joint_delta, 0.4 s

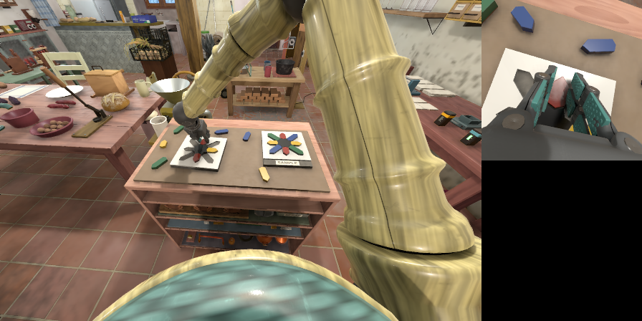R joints 133 -2 37 101 96 45 107, 802 73 63, 51 -14 -85, -27 -96 0, 28. Torso joints 542. Head -9 45. Camera 130 -12 553, 70 -11 -71, -15 -99 0

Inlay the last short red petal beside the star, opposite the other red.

R501501500500501500499515
